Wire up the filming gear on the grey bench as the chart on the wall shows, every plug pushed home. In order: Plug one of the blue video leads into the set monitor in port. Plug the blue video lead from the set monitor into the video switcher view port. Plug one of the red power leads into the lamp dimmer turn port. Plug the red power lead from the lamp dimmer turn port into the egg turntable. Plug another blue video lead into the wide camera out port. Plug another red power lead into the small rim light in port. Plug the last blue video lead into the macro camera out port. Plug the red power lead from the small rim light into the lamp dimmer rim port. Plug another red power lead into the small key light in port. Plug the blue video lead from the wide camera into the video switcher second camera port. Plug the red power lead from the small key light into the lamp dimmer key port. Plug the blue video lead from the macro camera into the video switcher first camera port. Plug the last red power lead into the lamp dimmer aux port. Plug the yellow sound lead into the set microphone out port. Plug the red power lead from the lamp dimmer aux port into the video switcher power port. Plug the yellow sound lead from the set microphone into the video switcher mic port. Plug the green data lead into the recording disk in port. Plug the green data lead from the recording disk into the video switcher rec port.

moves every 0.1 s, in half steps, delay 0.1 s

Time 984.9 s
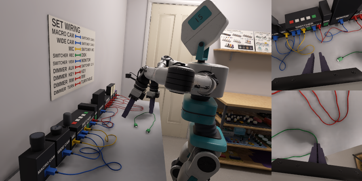C513 R540610543500600500555500583003e568512606 L493584457463593507520501598021e540516380

hold
hold
hold
hold
R500490500 L494494502
R500474500 L485486508
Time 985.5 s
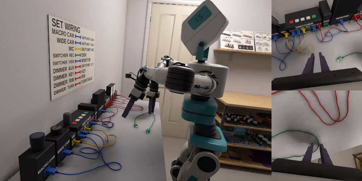C513 R540610543500600500555500583028e568512606 L493584457463593507520501598021e540516380

R499452514 L471470518
R499432538503500503500 L453452528
R499426565505500509500e563456541 L441438536
R499432586506500510500 L437432540
R500438599509500510500 L434432540e468458552
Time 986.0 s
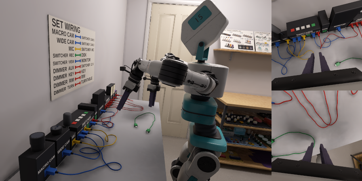C513 R540596551496600502555500583028e577505612 L484574463463593507520500598021e534511387

R499442605509500510500 L432432541e471460555
R498448600509502510500 L435434538e473470554
R499454589509502510500 L443442535e477474550
R498462571508500509500 L453456525501500501500e483478541
R500474551 L468468518
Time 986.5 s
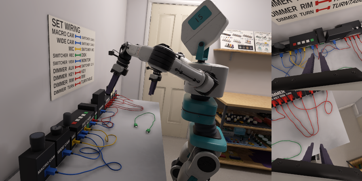C513 R540581578485599509556501583028e601503625 L466557473464593507520500598021e525501402

R500486527504500502500 L482482510
R499494508 L493494504
hold
R500500500
hold
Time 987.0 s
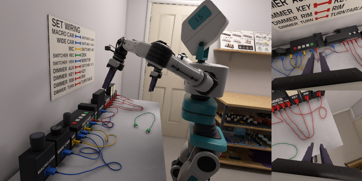C513 R540577585483598512556500583028e607504627 L461552476463593508520500598021e524499407

hold
hold
B500500507
B500500519
R499500499 L500500497 B500500532
B500500544
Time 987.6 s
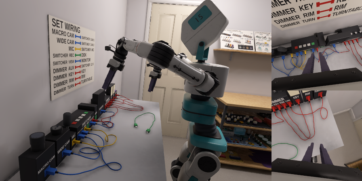C513 R538577583483598511554500584028e603504626 L462552472463593506518500598021e526499404

R499500499 L500500497 B500500555
R499500499 B500500563
L500500497 B500500569
B500500573
B500500574
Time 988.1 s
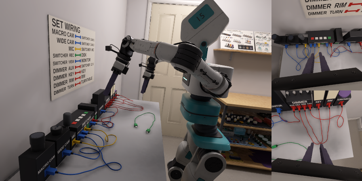C513 R520577563481598508534499594028e575503620 L470552439462593499496500600021e548499386

B500500573
B500500570
B500500563
B500500555
B500500545
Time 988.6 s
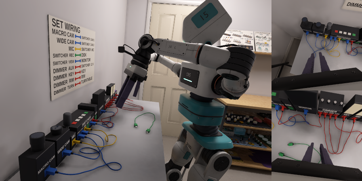C513 R505577534480598502508499600028e543503604 L491552401464593489469500595021e579499371

L500500503 B500500533
B500500520
R500500503 L497498503
L497498503
R500500503
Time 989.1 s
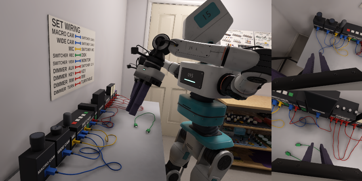C513 R501577522479598500497499600028e531503595 L501552388465593485459500591021e593499368

hold
hold
hold
hold
R502504493500490500500
R502510485500478503500
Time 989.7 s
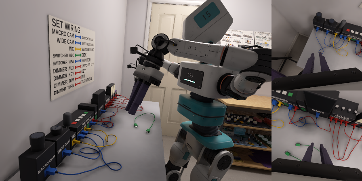C513 R501577522479598500497499600028e531504595 L501552388466593485459500591021e592499368

R506518473498460507500
R508522464497444508500
R510526457497434508500
R510528454497432508500e494512500
R511528453494430508500e497512500
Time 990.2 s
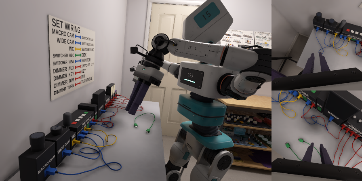C513 R503581516476597491462500593028e530507595 L501552388466593485459500591021e592499368

R514528453493430507500
R514528453491430505500
R514528453491430505500
R517528453490430504500
R517528456490432504500
